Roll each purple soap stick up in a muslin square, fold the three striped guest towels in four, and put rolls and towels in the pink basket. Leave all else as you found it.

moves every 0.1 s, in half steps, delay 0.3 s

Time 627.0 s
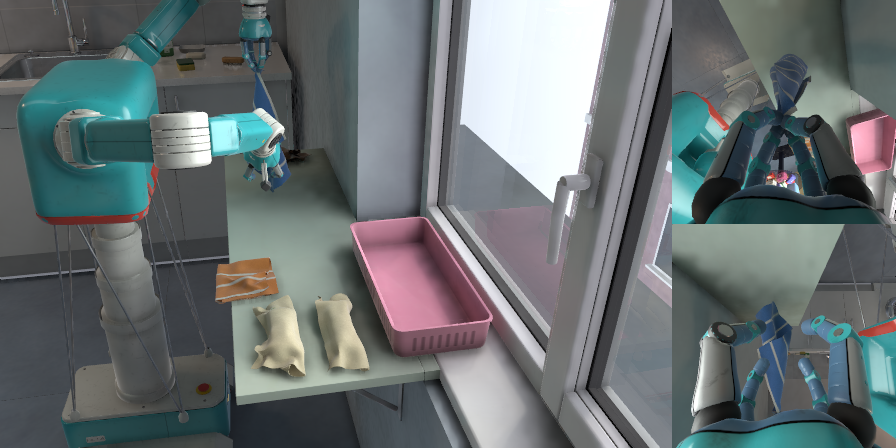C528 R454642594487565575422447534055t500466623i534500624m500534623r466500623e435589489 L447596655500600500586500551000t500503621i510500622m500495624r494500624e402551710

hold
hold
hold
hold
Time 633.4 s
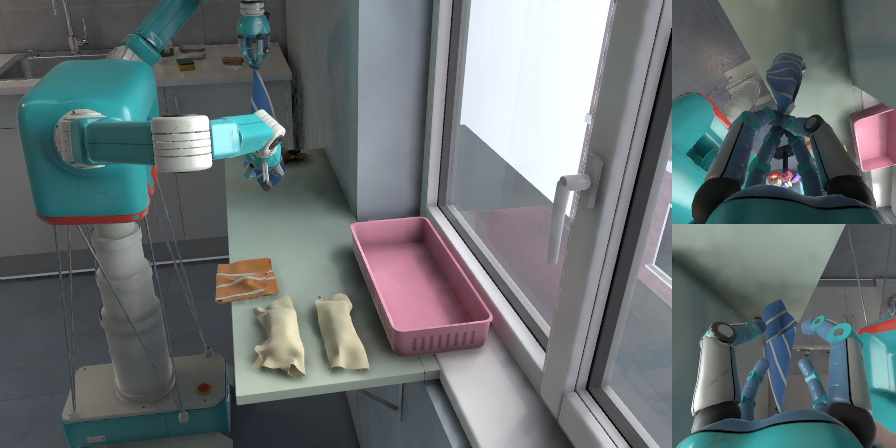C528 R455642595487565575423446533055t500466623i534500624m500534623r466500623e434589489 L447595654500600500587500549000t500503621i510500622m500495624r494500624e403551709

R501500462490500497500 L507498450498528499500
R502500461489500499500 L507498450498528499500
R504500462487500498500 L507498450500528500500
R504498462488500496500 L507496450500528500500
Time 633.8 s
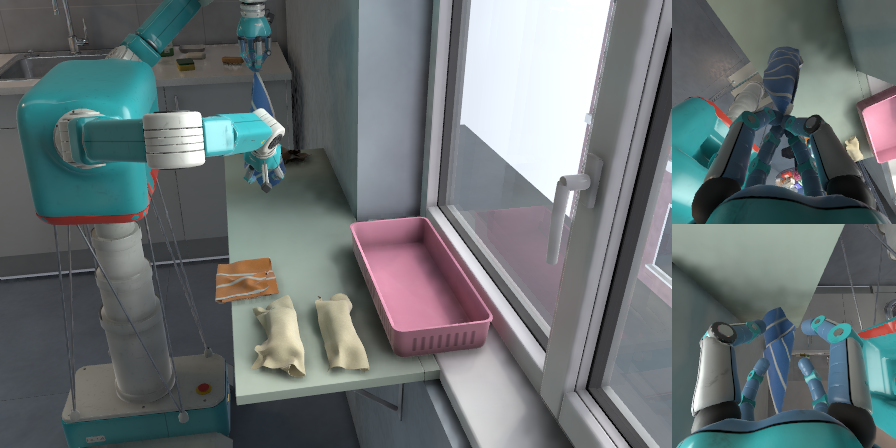C528 R455642588488570571422449537055t500466623i534500624m500534623r466500623e431586486 L449595645500600500594500533000t500503621i510500622m500495624r494500624e407551702

R502498461490500497500 L506496452498528499500
R502500461489500499500e483488489 L504498451499528497500
R501500462487500498500 L504498451501528498500
R503498463487500498500 L507496450500528500500
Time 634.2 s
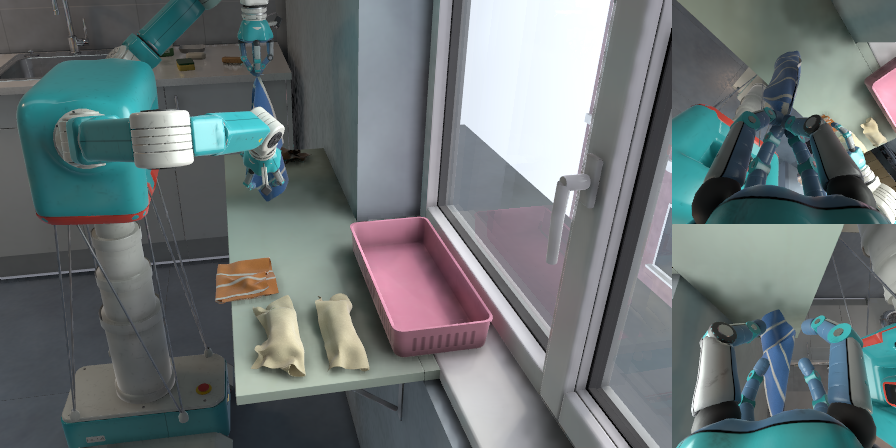C528 R456643579489576565421454541055t500466623i534500624m500534623r466500623e427585482 L451595634500600500599500512000t500503621i509500622m500495623r494500624e412553693

R504500462489500499500 L507496450500528500500e511504452
R504500462490500497500 L507498450498528499500e511504452
R501500462488500496500 L507498450498528499500e511508452
R500498464487500498500 L506498452500526500500
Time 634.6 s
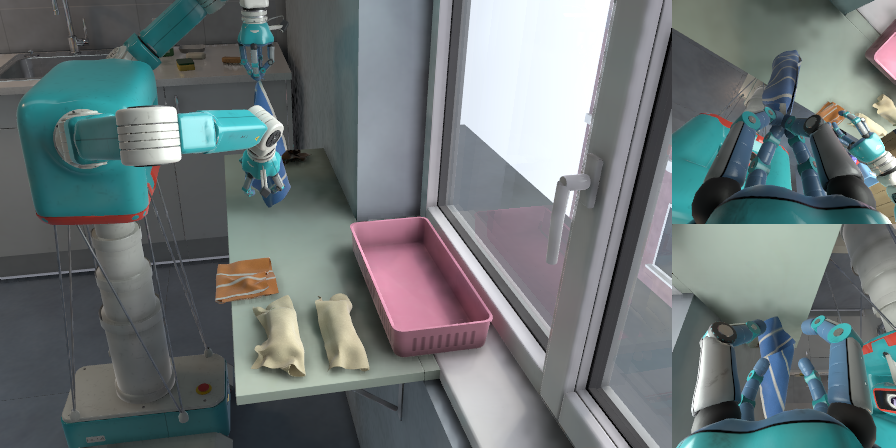C528 R457643571490581558421458545055t500466623i534500624m500534623r466500623e424583481 L452595624500600500600500493000t500503621i509500622m500495623r494500624e415554685

R501498471491500500500 L504498462500522500500
R502500479494500499500 L502496474498516499500
L501496489
L499498497
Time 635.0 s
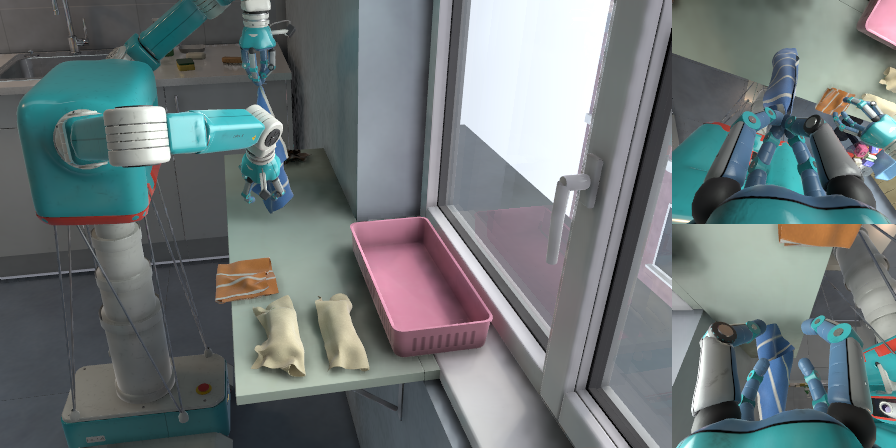C528 R458644562492586551420463548055t500466623i534500624m500534623r466500623e420582478 L454595612500600500595501470000t500503621i509500622m500495623r494500624e418556672

R498496499
hold
hold
hold
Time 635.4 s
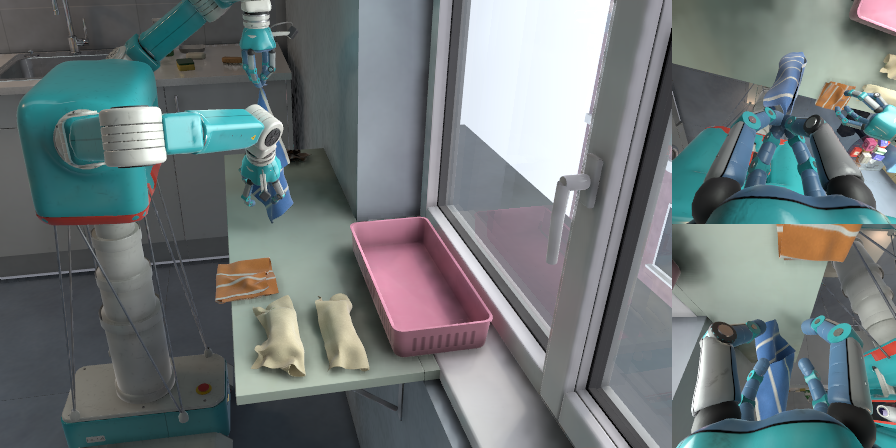C528 R458644560492587549420465549055t500466623i534500624m500534623r466500623e419582477 L455595610500600499594500465000t500503621i509500622m500495623r494500624e418556670

hold
hold
hold
hold
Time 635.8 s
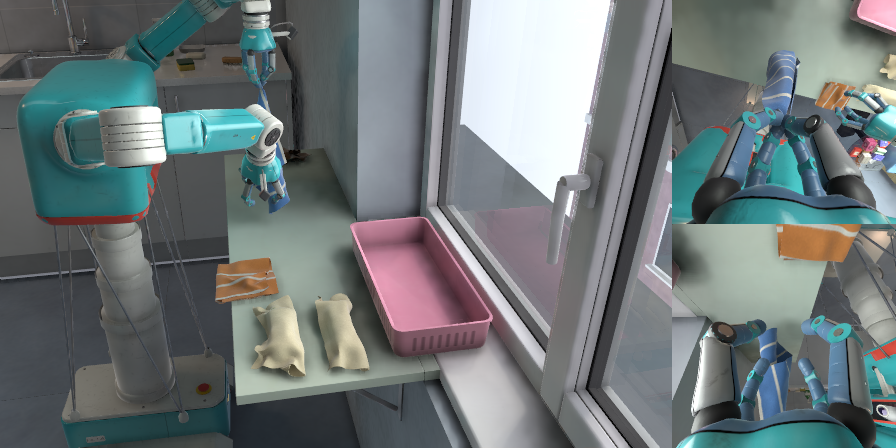C528 R458644560492587549420465549055t500466623i534500624m500534623r466500623e419582477 L455595610500600499594500466000t500503621i509500622m500495623r494500624e418556670

hold
hold
hold
hold
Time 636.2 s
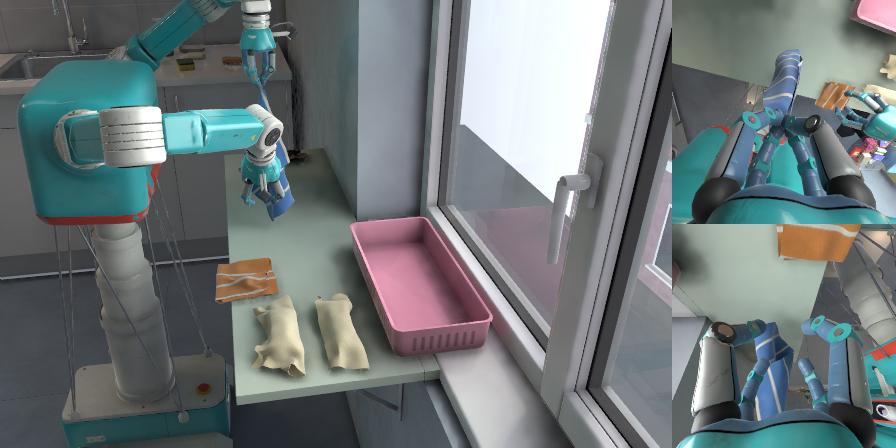C528 R458644560492587549420465549055t500466623i534500624m500534623r466500623e419582477 L455595610500600499594500466000t500503621i509500622m500495623r494500624e418556670

hold
hold
hold
hold
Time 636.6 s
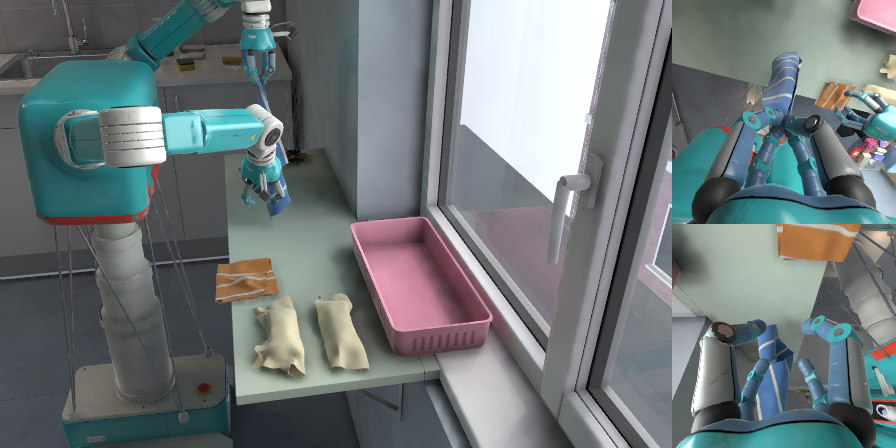C528 R458644560492587549420465549055t500466623i534500624m500534623r466500623e419582477 L455595610500600499594500466000t500503621i509500622m500495623r494500624e418556670

hold
hold
hold
hold
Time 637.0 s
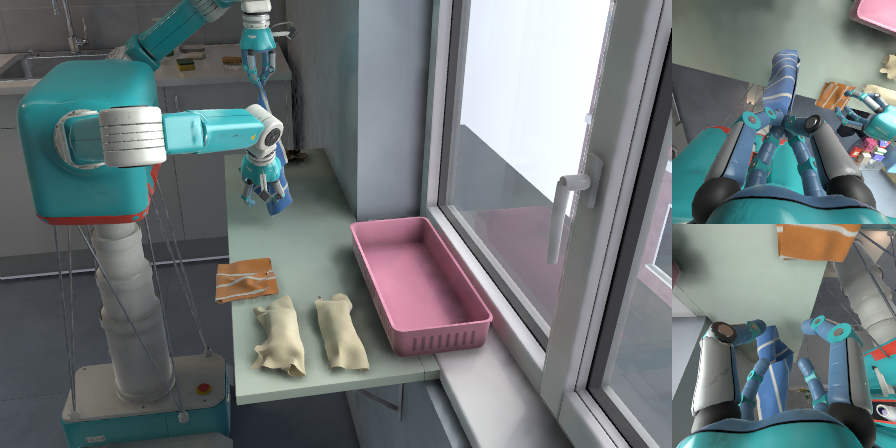C528 R458644560492587549420465549055t500466623i534500624m500534623r466500623e419582477 L455595610500600499594500466000t500503621i509500622m500495623r494500624e418556670

hold
hold
hold
hold
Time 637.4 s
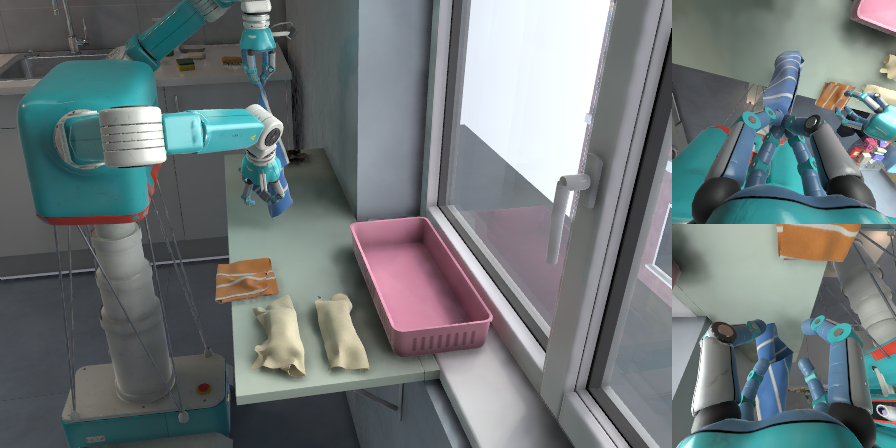C528 R458644560492587549420465549055t500466623i534500624m500534623r466500623e419582477 L455595610500600499594500466000t500503621i509500622m500495623r494500624e418556670

hold
hold
hold
hold
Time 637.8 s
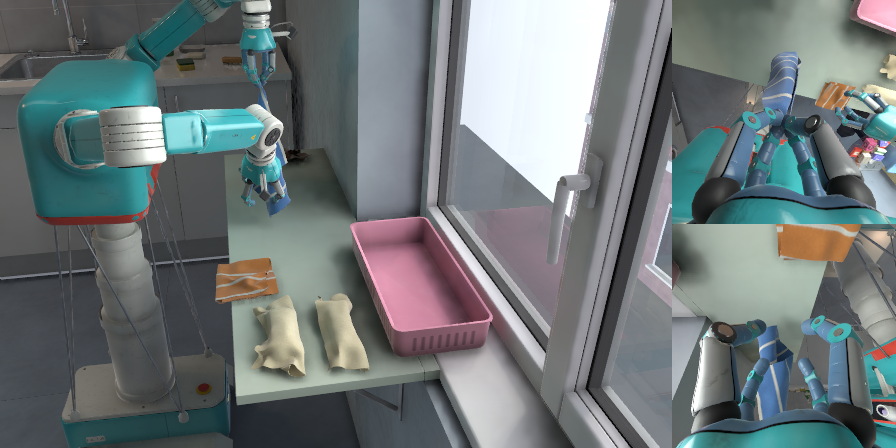C528 R458644560492587549420465549055t500466623i534500624m500534623r466500623e419582477 L455595610500600499594500466000t500503621i509500622m500495623r494500624e418556670

hold
hold
hold
hold
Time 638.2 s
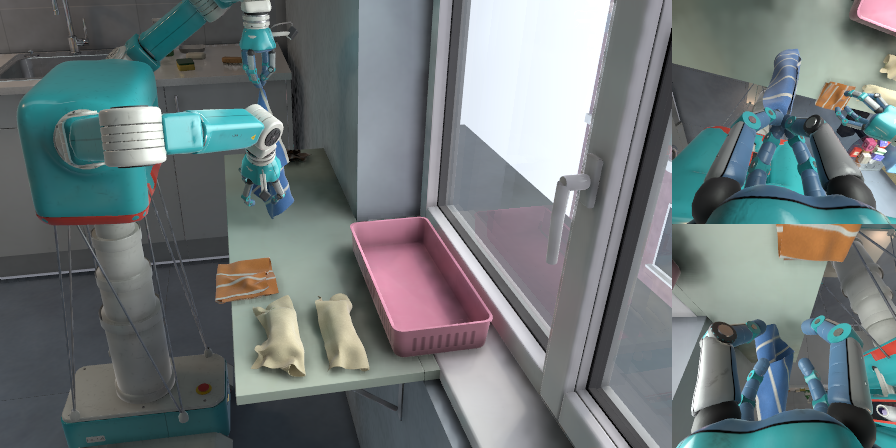C528 R458644560492587549420465549055t500466623i534500624m500534623r466500623e419582477 L455595610500600499594500466000t500503621i509500622m500495623r494500624e418556670

hold
hold
hold
hold
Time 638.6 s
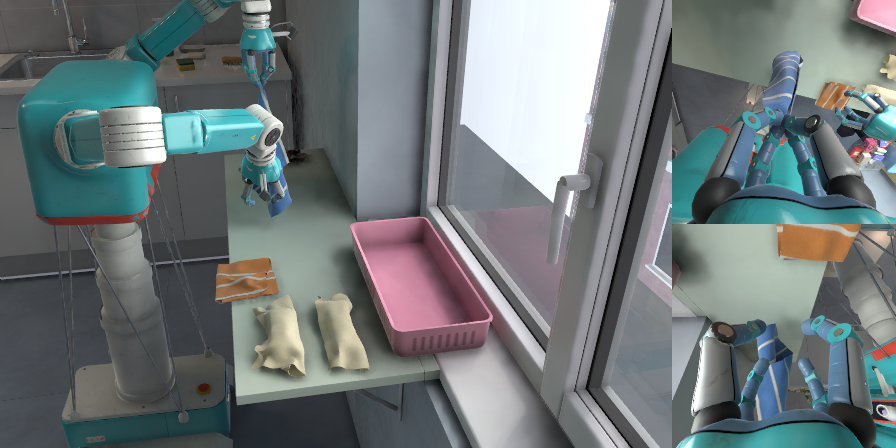C528 R458644560492587549420465549055t500466623i534500624m500534623r466500623e419582477 L455595610500600499594500466000t500503621i509500622m500495623r494500624e418556670

hold
hold
hold
hold
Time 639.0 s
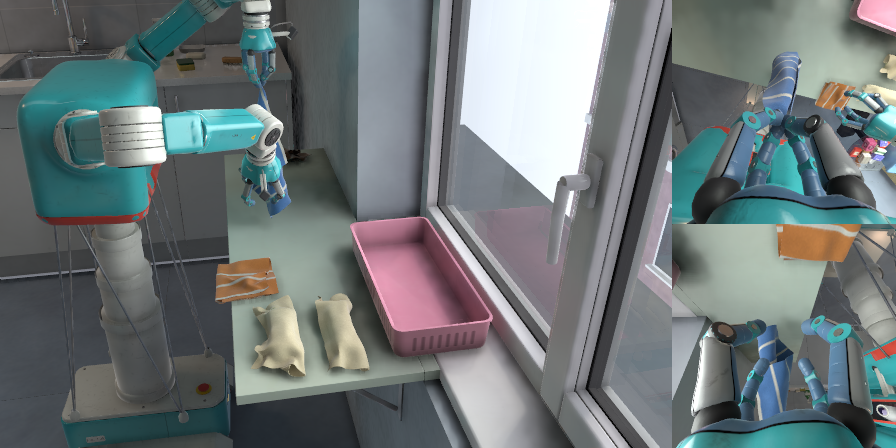C528 R458644560492587549420465549055t500466623i534500624m500534623r466500623e419582477 L455595610500600499594500466000t500503621i509500622m500495623r494500624e418556670

hold
hold
hold
hold
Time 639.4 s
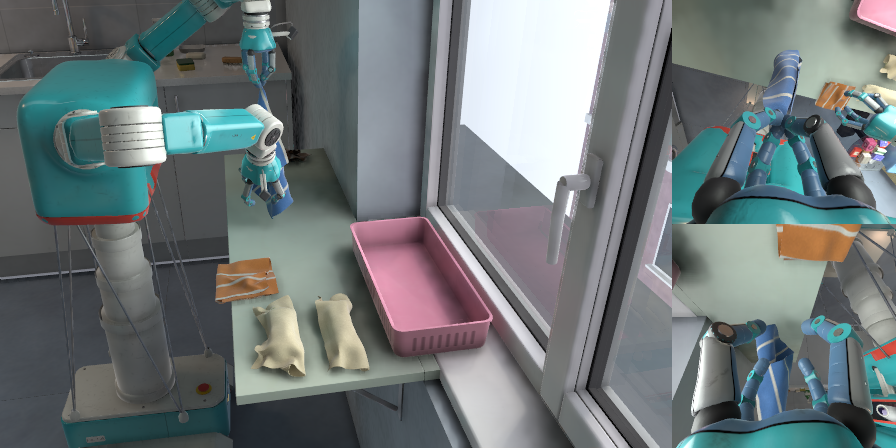C528 R458644560492587549420465549055t500466623i534500624m500534623r466500623e419582477 L455595610500600499594500466000t500503621i509500622m500495623r494500624e418556670

hold
hold
R497498501i498500500m500499500 L499498502
R498500504498500499500t500509500i490500500m500490500r509500500 L497504510
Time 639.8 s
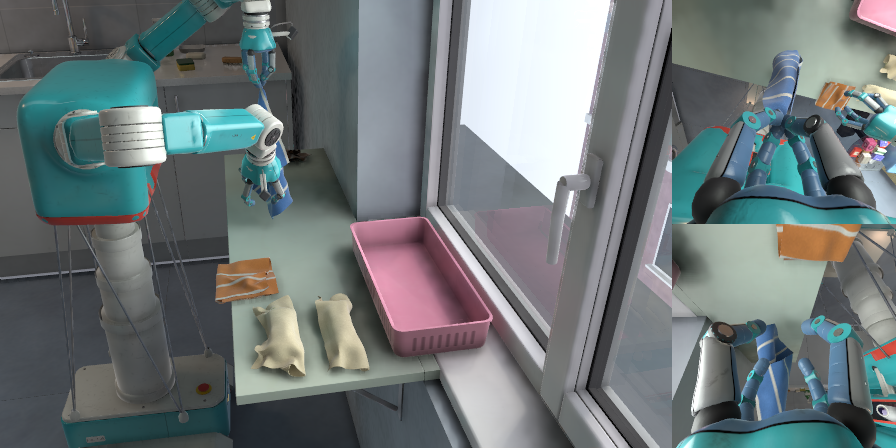C528 R458644560492587549420465549055t500466623i534500624m500534623r466500623e419582477 L455595610500600499594500466000t500503621i509500622m500495623r494500624e418556670

R498500508496500498500t500511500i488500500m500488500r512500500 L495512520
R496500512494498499500t500511500i494500500m500489500 L492520530
R496502513492498498500t500505500i494500499r505500500 L490524538
R496502516492500498500i495500499m500496499r503500499 L491528540502500501500
R496502518492500498500t500508497i485500494m500487495r512500495 L491528540
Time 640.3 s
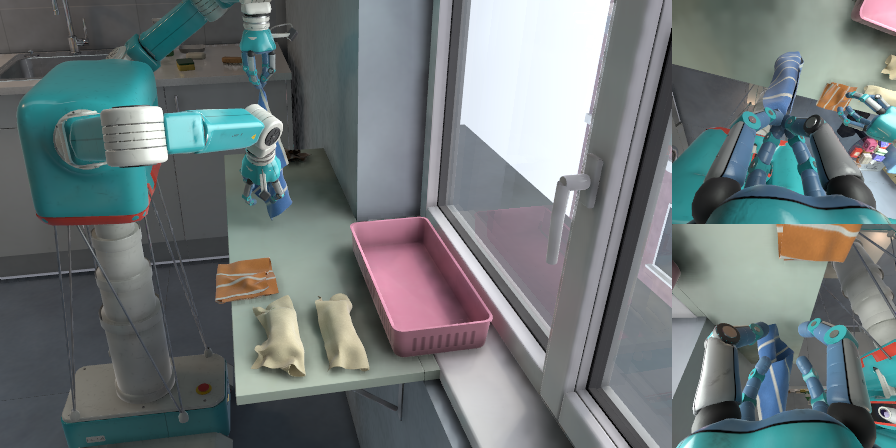C528 R458645561492588547420466549039t500474623i526500624m500526624r473500623e421581479 L454597613500600499594500466000t500503621i509500622m500495623r494500624e418557676

R496502516492500498500t500503499i496500498m500495498r505500498 L491528540
R496502516492500498500t500508497i490500496m500489496r511500496 L491528540
R496502518492502498500t500497502i506500503m500506503r495500503e516484521 L490528538
R495502520492500498500i506500503e518486522 L490530538
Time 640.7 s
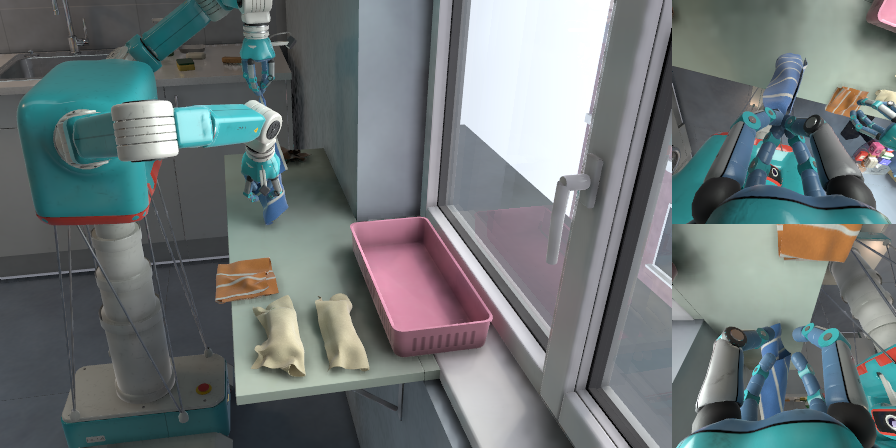C528 R457646564493591542419470551023t500480622i517500621m500517621r481500621e425580482 L453604622500600500594500466000t500503621i509500622m500495623r494500624e418558686

R496500521492500498500m500508503 L491532536
R496502521494500499500 L492532534
R497502523495500497500t500499500 L492534534
R496502525495500497500 L492536534
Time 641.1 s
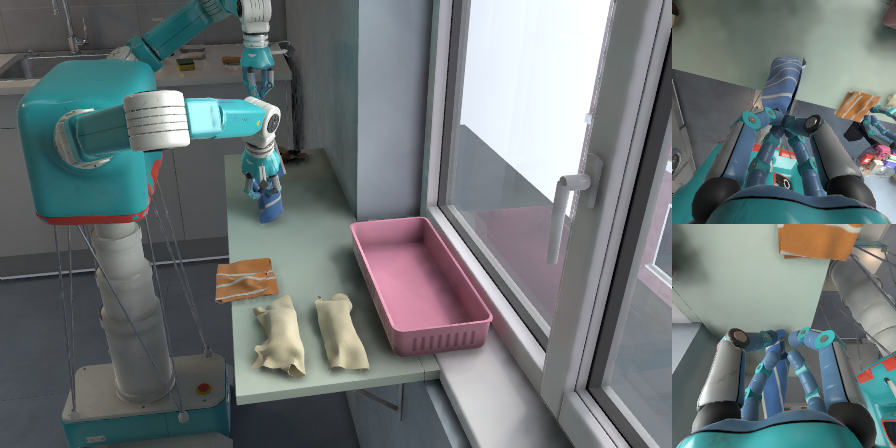C528 R457647568494593536419474553026t500480623i519500622m500519623r480500623e429578487 L451611630500600500594500466000t500503621i509500622m500495623r494500624e418561695

R496502525494500499500 L493534532
R496504525494500499500 L493534532
R496504525494500499500 L493536532
R496502525494500499500 L492536534
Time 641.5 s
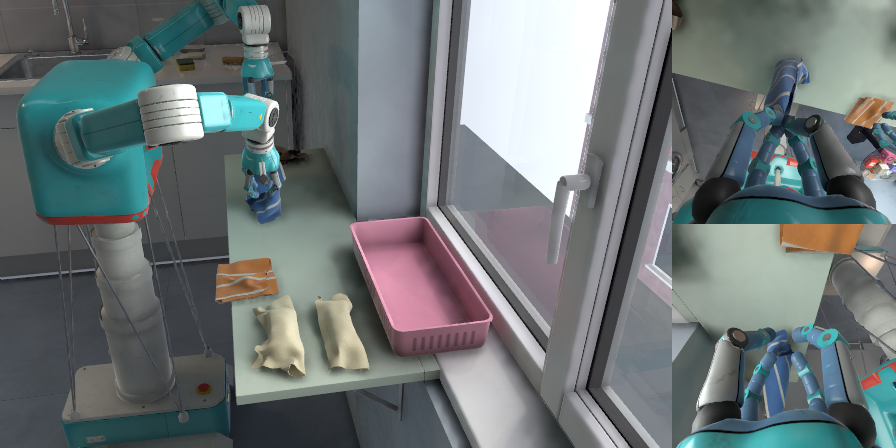C528 R456648574495595532419478554029t500479623i521500623m500521623r478500623e433577493 L450620638500600500594500466000t500503621i509500622m500495623r494500624e417564703

R496502525494500499500 L493534532
R496502527495500497500e516490535 L491534531
R496502525495500497500e514488534 L491536531
R496502525494500499500 L492536534
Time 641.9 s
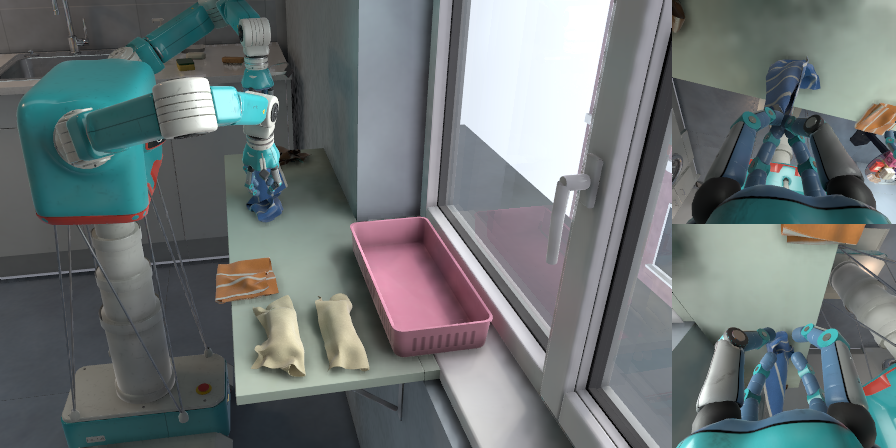C528 R456649579495596527419480555030t500478623i521500623m500522623r478500623e438576500 L449628645500600500594500466000t500503621i509500622m500495623r494500624e416568710

R496502525494500499500 L493536532
R496502525494500499500 L493534532m500530474
R497502528494500499500 L491534531
R496502530495500497500 L493534532e488514525
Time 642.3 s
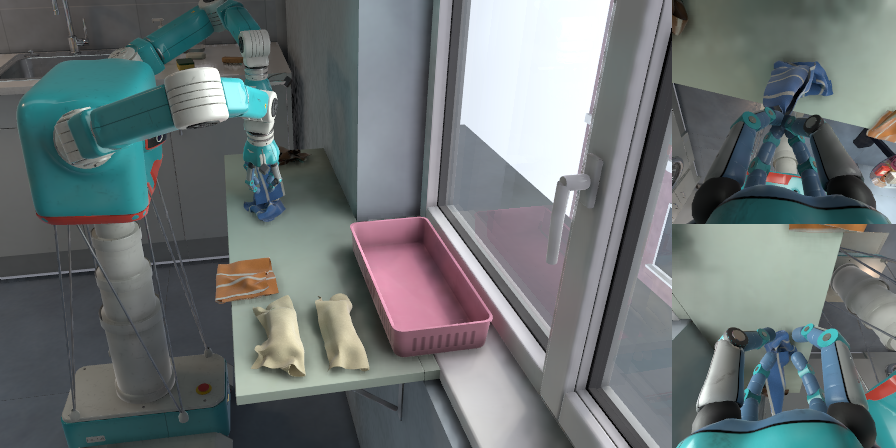C528 R455651585496597523419484556030t500478623i521500623m500522623r478500623e441575507 L447637653500600500594500466000t500503621i509500622m500495623r494500624e414572716

R496504531495500497500 L493536532e488516525
R496506531494500499500 L491536531e488516525
R496508536494500499500 L493536532e488518525
R494508539494500499500 L493536532498500499500e487518522
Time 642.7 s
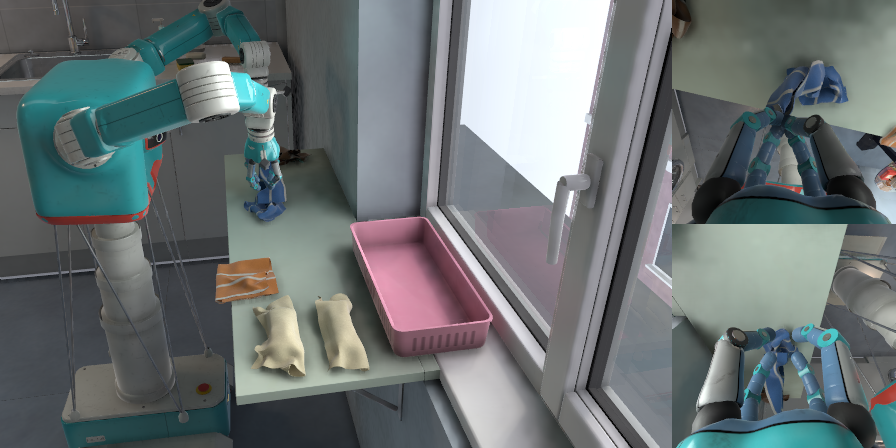C528 R455652591497598518418487556030t500478623i521500623m500522623r478500623e444574516 L446645660500600500594500466000t500503621i509500622m500495623r494500624e411576722

R494510539494500499500 L491536531
R495510542495500497500 L493534532
R495510542495500497500e506500559 L493536532
R495510542494500499500 L494536530
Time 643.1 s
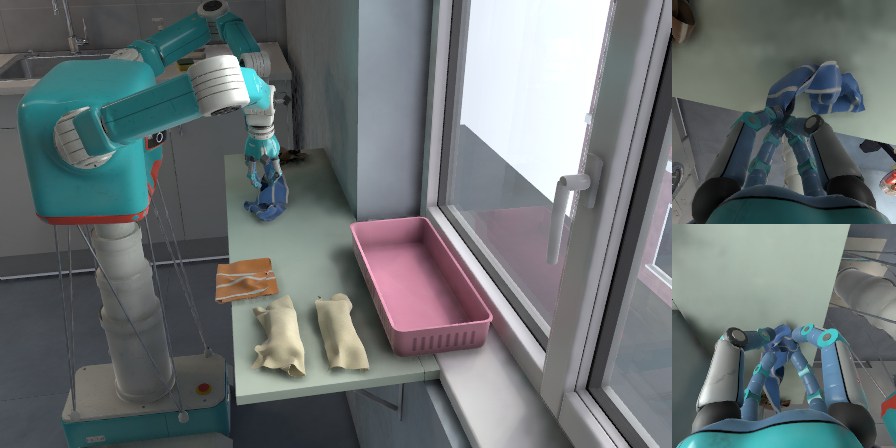C528 R454654599497599513418490557030t500478623i521500623m500522623r478500623e447575527 L445654667500600500594500466000t500503621i509500622m500495623r494500624e408580727

R495510542494500499500 L493536532
R495510542494500499500 L491536531
R494510544495500497500 L492536530
R494510544495500497500 L493536532
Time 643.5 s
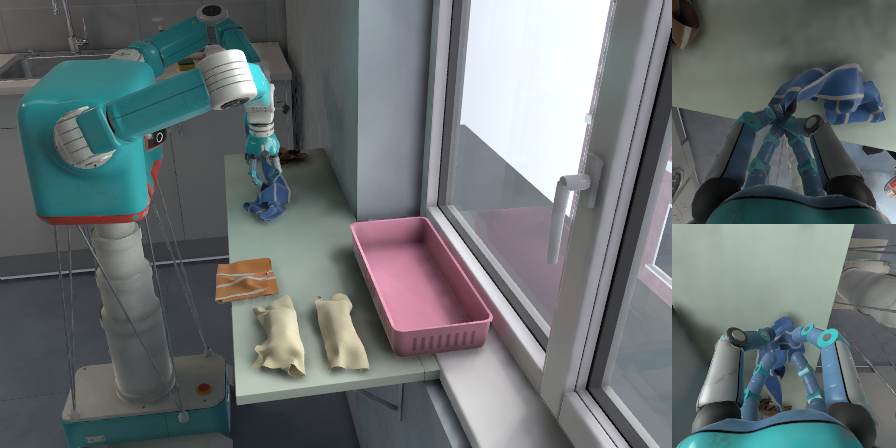C528 R454657609498600508418494557030t500478623i521500623m500522623r478500623e448576539 L444663674500600500594500465000t500503621i509500622m500495623r494500624e406585731

R495510542494500499500 L493536532
R494510539494500499500 L494534530
R496506531495500497500e492504543 L495526524
R496504522 L496518516
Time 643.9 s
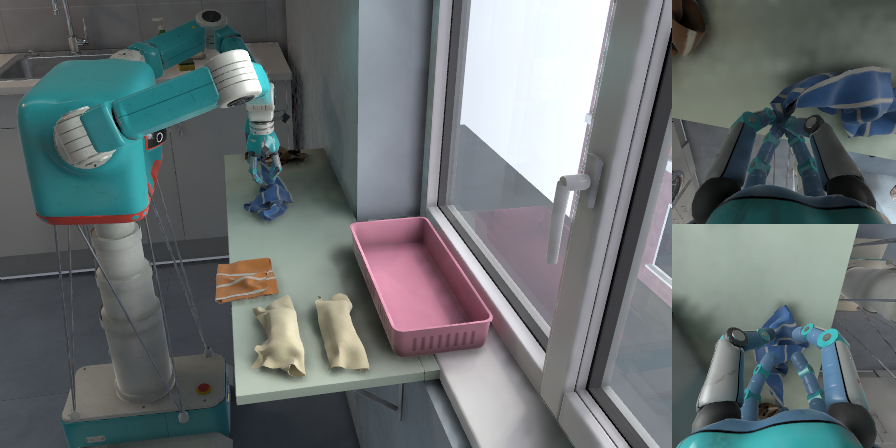C528 R453660618499600503418498558030t500478623i521500623m500522623r478500623e448579551 L442671681500600500594500465000t500503621i509500622m500495623r494500624e403589735

R497500510 L496508507
R499498502500500500500
L498496499
hold
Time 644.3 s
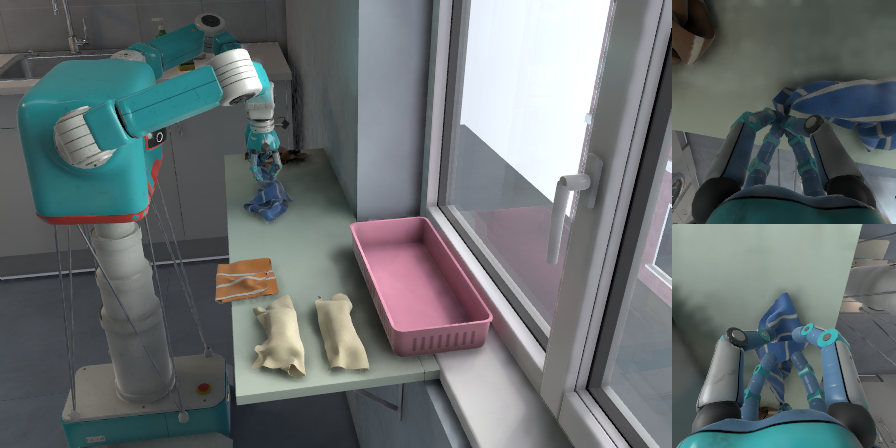C528 R452662625500600500418500558030t500478623i521500623m500522623r478500623e447580558 L442677686500600500594500465000t500503621i509500622m500495623r494500624e401591737

hold
hold
R504502509502498501500
R512506521506496501500
R518510531509494500500
